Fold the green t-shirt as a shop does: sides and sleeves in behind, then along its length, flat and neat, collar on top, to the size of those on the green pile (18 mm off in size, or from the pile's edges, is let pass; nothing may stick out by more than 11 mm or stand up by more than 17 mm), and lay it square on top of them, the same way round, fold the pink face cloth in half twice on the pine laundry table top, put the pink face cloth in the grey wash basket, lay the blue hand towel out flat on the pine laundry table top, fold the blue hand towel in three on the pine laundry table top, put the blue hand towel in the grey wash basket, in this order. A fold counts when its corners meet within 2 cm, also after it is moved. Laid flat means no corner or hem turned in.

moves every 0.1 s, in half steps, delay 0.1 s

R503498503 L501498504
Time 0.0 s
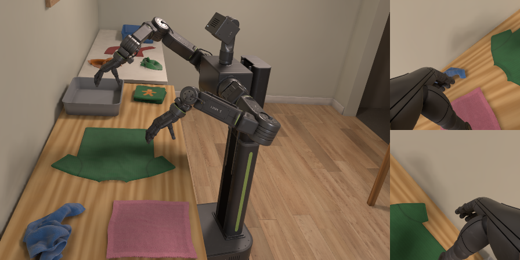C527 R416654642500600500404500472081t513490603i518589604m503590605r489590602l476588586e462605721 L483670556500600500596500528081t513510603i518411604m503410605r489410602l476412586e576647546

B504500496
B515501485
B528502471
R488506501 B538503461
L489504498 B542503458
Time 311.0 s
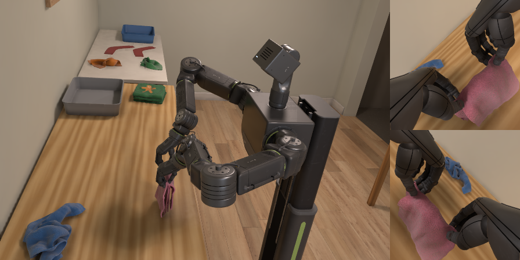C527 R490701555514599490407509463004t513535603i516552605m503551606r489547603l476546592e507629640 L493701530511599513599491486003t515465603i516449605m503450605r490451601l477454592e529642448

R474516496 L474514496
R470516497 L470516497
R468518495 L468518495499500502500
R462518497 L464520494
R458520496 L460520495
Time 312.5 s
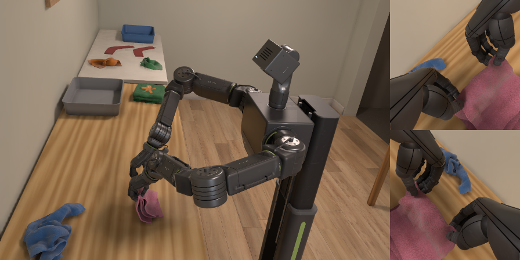C527 R466717553514598490408510463004t513535603i516552605m503551606r489547603l476546592e502637631 L469717527512598513598490486003t515465603i516449605m503450605r490451601l477454592e524649455

R489512498 L489512498
R496504499500500500500
L502500500500500500500
hold
hold
hold
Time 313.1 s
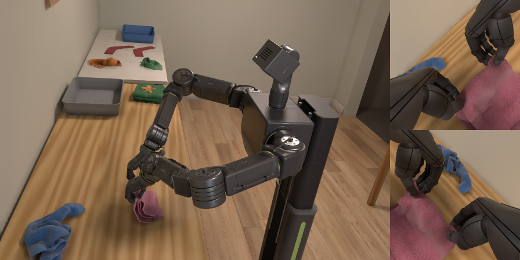C527 R463719552515598490408510463004t513535603i516552605m503551606r489547603l476546592e501639629 L466719527512598513598490486003t515465603i516449605m503450605r490451601l477454592e523650456

hold
R504492501500500498500 L502492501500500498500
R506484501501500496500 L504484501501500494500
R506478501502500491500 L506478501500500492500
R506476501502500489500 L506476501502500489500
R508474500501500487500t503522489 L508474500501500487500
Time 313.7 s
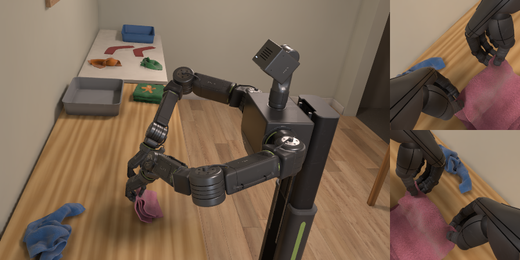C527 R464717552518598491408514463004t513535603i516552605m503551606r489547603l476546592e501637629 L467716527515598513598487486003t515465603i516449605m503450605r490451601l477454592e523649456

R513472501501500485500 L511472502503500485500
R517470502502500481500e501478496 L517472502502500481500
R521472503503500479500e501478494 L521470503503500479500
R523474503503500477500 L524474505503500477500m501507497
R525478502503500477500 L525478502503500477500
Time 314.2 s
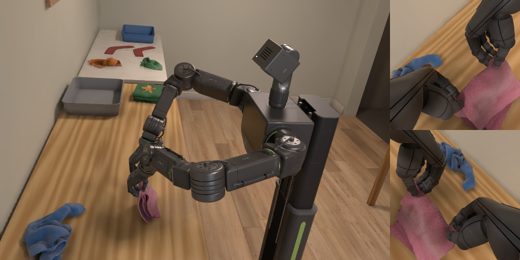C527 R467711553531595492411526464004t513535603i516551605m503551606r489547603l476546592e502632629 L470710528529595515595474485002t515465603i516449605m503450605r490451601l477454592e522645457

R523482503503500479500 L523482503501500479500
R523486503504500481500r500498500 L523486503502502481500
R521490503503500485500 L521490503503502485500
R519492502501500487500 L519492502501500487500
R515496501 L515496501500500492500
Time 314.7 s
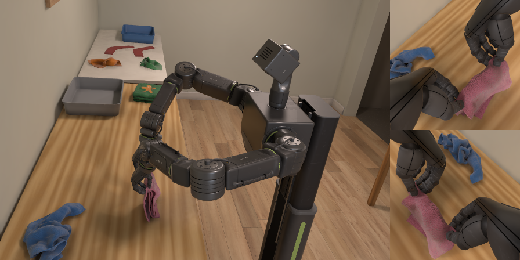C527 R473707553545589494416540464004t514534603i516551605m503550606r489546603l476546592e502631629 L475707529542589517590460484002t515465603i516450605m503451605r490451601l477454592e522644457

R508498500501500496500
R504498501
hold
L502498500
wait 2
R498506500 L498506499
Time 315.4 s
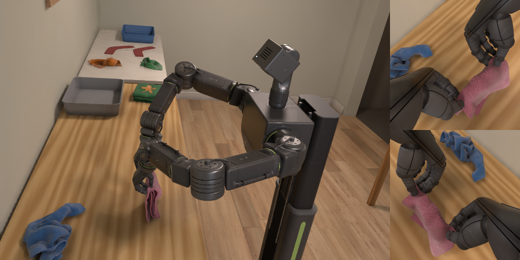C527 R474707553547588494417542464004t514534603i516551605m503550605r489546603l476546592e502631629 L477707529545588517589458484002t515465603i516450605m503451605r490451601l477454592e522644457

R492512500500500498500 L491512498501498498500
R487518499 L487518499e493510512
R485520497500500498500 L487520497e493510512
R483522498500500498500 L485522497500500498500e491510514
R483524498e491520481 L485522497
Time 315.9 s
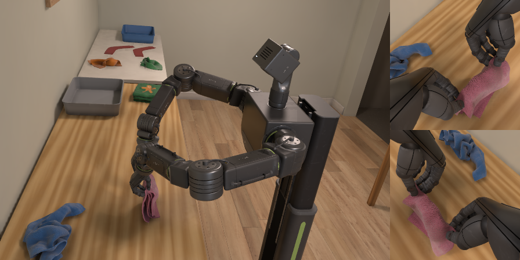C527 R471710553549587494417543464004t514534603i516551605m503550605r489546603l476546592e501633628 L474710528546587518589456485002t515465603i516450605m503451605r490451601l477454592e521645458

R481524498 L481524496
R477524497501500498500 L479524497502500500500
R477530497 L477530497
R474532496 L475532498501500498500
R472532496 L472532496
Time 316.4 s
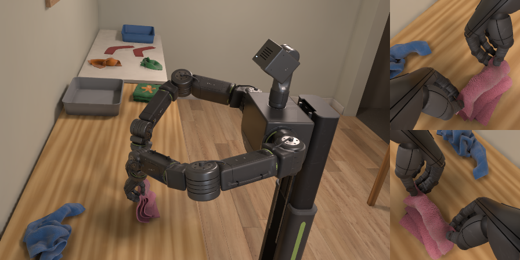C527 R466716552550586494418545464004t514534603i516551605m503550605r489546603l476546592e499638624 L469716528547586518588455484002t515465603i516450605m503451605r490451601l477454592e520648461

R470532497500500498500 L472534496500500498500
R472534496 L470534497500500498500
R471534499500500498500 L470534497
R472532496501502498500 L470532495500500498500
R472532496501502498500 L472532496500500498500
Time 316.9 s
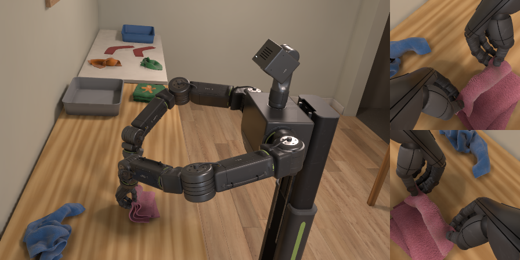C527 R459724552552585494419547464004t514534603i516551605m503550605r489546603l476546592e498645619 L462724527549585518587453484002t515465603i516450605m503451605r490451601l477454592e517654468

R474530496501500498500 L474528496500500498500
R473526498500500498500 L475526498501500496500
R475524498500500498500 L475524498
R477522497500500498500 L477522497
R479520497501500498500 L479520497500500498500
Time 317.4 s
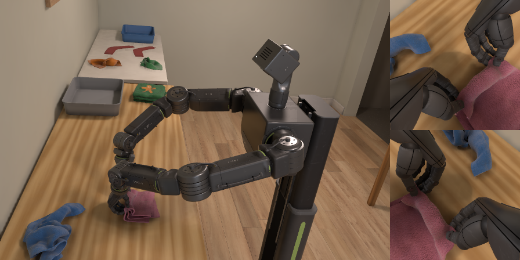C527 R452731551554584494421549464004t514534603i516551605m503550605r489546603l476546592e497653612 L455731526552583518585450484002t515465603i516450605m503451605r490451601l477454592e515660476

R483516496 L483518496
R483516498501502498500 L485516497500498498500
R485514499 L487512497
R494508499500500498500 L491508498
R498502500 L498502500500500500500
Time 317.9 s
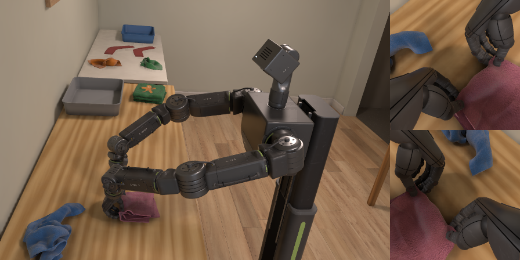C527 R448735550556583495422551465004t514534603i516551605m503550605r489546603l476546592e498659604 L451735525553583519585449484002t515465603i516450605m503451605r490451601l477454592e514664484

hold
hold
L504498499
hold
hold
R504498501
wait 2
R504496501
hold
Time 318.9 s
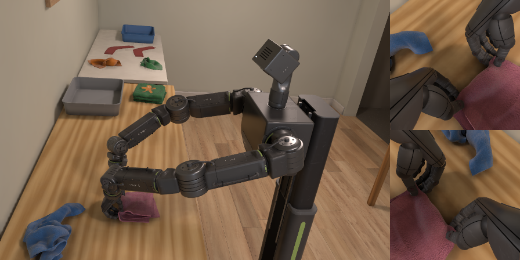C527 R448735550556582495422551464004t514534603i516551605m503550605r489546603l476546592e498659603 L450735525553583519585449484002t515465603i516450605m503451605r490451601l477454592e514665486

R504498501
hold
R502498500500500502500t501517492i501488496m500493497 Lt500483493i501513496m500506498
R502498500499500504500t501514495i501490497m500494498 L504498499499502502500t500486494i501511496m500505498r500499501
R502498500499500506500t500512495i500491497m500495498 L502496500499502506500t499488495i500510496m501504498l500499500
R502496500498500509500t499505498i500495499m500497499r500502499l500503500 L502496500498502509500t498496498i499505498m501502499r500499501l500496500
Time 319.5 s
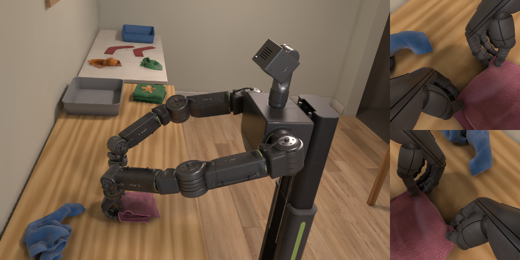C527 R448735550556583495421551464004t514534604i518551605m503550606r489546603l476546592e498659603 L450735525553583518585449484002t516465603i518450606m503451605r490451601l477454592e514665486

R500496500498500511500t498494500i500501499m500502499r500507499l500507500 L502494500498500511500t497507501i500498500m500497500r500496500l500492500
R500494500499500515500t498490501i500504500m501505500r500509500l500510500 L502494500499500513500t497511501i500496500m500495500r500495500
R500492500498502519500m501503499r500507500l500506500 L502492500498500517500t497511501i500495500m500495500l500493500
R502488501497502523500t499487500i500508500m501508499r500509500l500508500 L503490497497500523500t498513501i500492500m500492500r500493500l500492500
R504480501496500528500t500494500i500504500m500504500r500504500l501505500 L506480499496500528500t499505500i500496500m500496500r500496500l500494500e507472453
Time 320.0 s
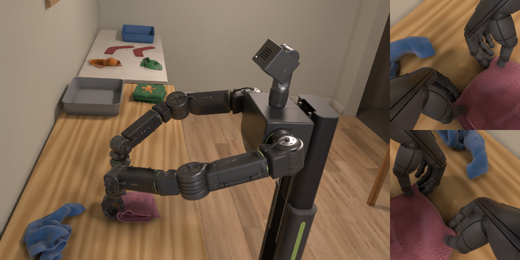C527 R447735550547588494417543464016t513526604i517554605m504554605r489554602l476555592e497656608 L450734525546587517589457484016t513474604i517446605m503446605r489446602l476446592e515663481

R511472504497500530500t500493500i500507500m500507500r500507500l501508500 L510470500497500531500t500507500i500493500m500493500r500493500l500492500
R519462504497500531500t500498500i500503500m500503500r500503500l500504500e500438535 L520462499497500531500t501502500i500497500m500497500r500496500l500495500
R529456510497500530500t500496500i500505500m500505500r500505500l500505500e504438542 L531454499497500530500t501505500i500495500m500495500r500495500l500494500
R540456511496500526500t500497500i500504500r500504500l500504500e509448547 L541454499498500527500
R546464512497500521500t500497500e511464545 L547462497499500521500t500503500i500497500m500497500r500497500
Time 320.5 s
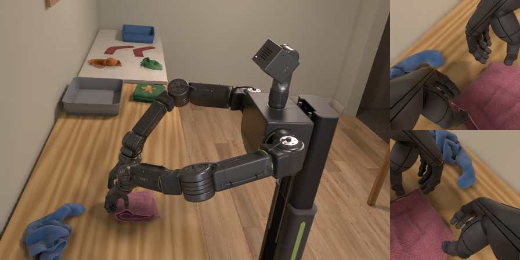C527 R448728551526596492409521464032t512517604i518561605m504562605r489562602l477563592e497645617 L451728525524596514596478485032t513483604i517438605m503438605r489438602l476436592e517655468

R550474513498500517500t500497500i500502500m500502500r500503500l500502500e513478544 L550474496500500516500t500502500i500498500m500498500r500498500l501498500
R553480514497500513500t500498500e511488538 L554480495499500513500
R555484514498500511500i500501500l500501500 L556484495498500511500t500501500i500499500m500499500r500499500
R553486514498500509500 L556488495498500509500t500501500
R550490513498498509500 L552492494500500508500
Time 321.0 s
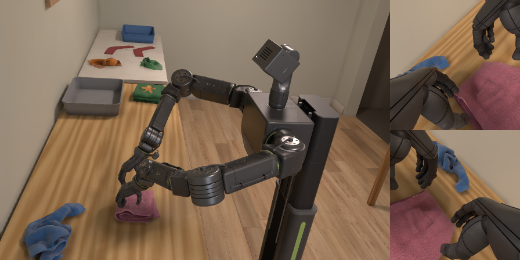C527 R458722554512599490407508464039t512513604i518565605m504565605r489566602l477567592e500639627 L462722524510599513599492486039t513486604i518435605m503435605r489435602l477433592e522650457

R544496512500498508500 L548496493499500506500
R540500511499500506500 L542498494499500506500
R535502508499500504500 L537500493e514502482
R533502509499500504500 L534502494499500504500e513504485
R530504507 L532504495499502504500e511502487
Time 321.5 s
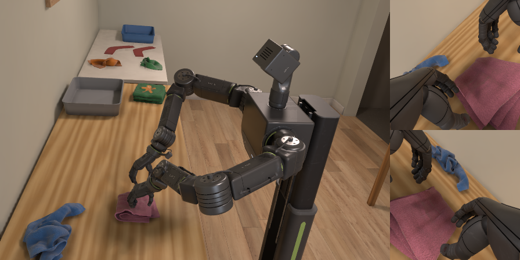C527 R468721556506599489407502463039t512513604i518565605m504565605r489566602l477567592e503641635 L472721522504599512599498486039t513487604i518435605m503435605r489434602l477433592e527651450

R526504506500500502500 L526504496
R515502503500500502500 L516502496500500502500
hold
hold
hold
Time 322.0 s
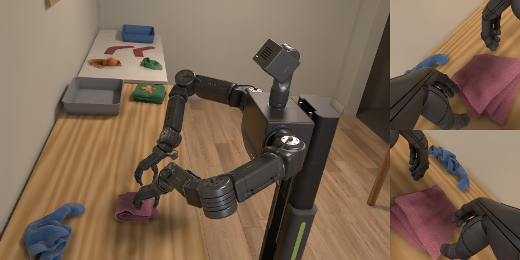C527 R472722557504599489407500463039t512513604i518565605m504565605r489566602l477567592e504642637 L476722521502599512599500485039t513487604i518435605m503435605r489434602l477433592e529651448

R502500501
L502498501t500501500i500499500m500499500r500499500l500499500
R500498508 L502500501498494500500
R497496515 L503500503498488500500i500499500m500499500r500499500
R496494519 L505502505498482500500t500501500
R497494521 L505502505496480501500t500501500i500499500m500499500r500499500l500499500
R497494523 L505502505496480501500
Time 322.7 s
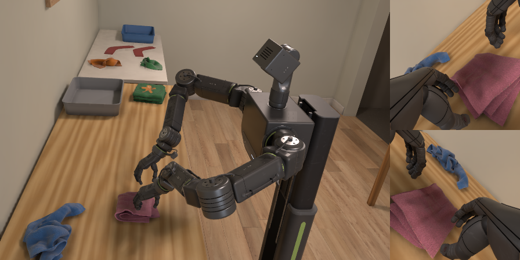C527 R471722560504599489407500463039t512513604i518565605m504565605r489566602l477567592e505642638 L476722522501599512600500492041t513487604i518434605m503434605r489434602l477432592e528653449

R496494526 L505504505496478501500t500502500i500498500m500498500r500498500l500498500
R494494528 L507504504496476501500m500499500
R495494530e514500523 L507506504496472499500t500502500i500498500m500498500r500498500l500498500
R493494532e519510528 L507506504496470499500m500499500l500499500
R493494532e520516532 L508508506496468499500t500502500i500498500m500498500r500498500l500499500e475500535
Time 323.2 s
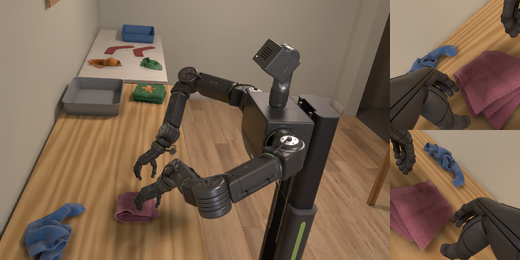C527 R470721565504599489407500463039t512513604i518565605m504565605r489566602l477567592e508641643 L477723522499600508600500510045t513489604i518432605m503432605r489432602l477429592e526655453

R493494532 L508510506494468499500i500499500e470488540
R494492534 L508506506494466499500t500502500i500498500m500498500r500498500l500498500e468476547
R494496536502502501500 L508510506494462499500e467478551
R494494534507502503500 L509510504495460497500t500502500i500498500m500498500r500498500l500498500e463462562
R495494532509504504500 L507510504495458497500e463448568
